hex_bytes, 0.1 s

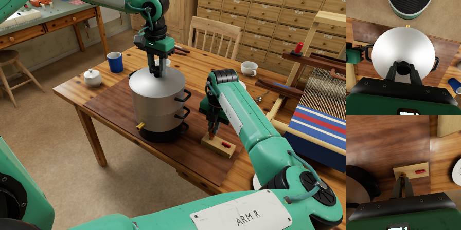R 148 563 524, 0 100 1, 81 0 -58, 9. L -52 384 627, -1 100 0, -82 -1 57, 33. Base. Camera 661, 0 68 73, 100 0 0

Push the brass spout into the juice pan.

7E981A79981883E7DEFFF800800800800800800FFF800800800
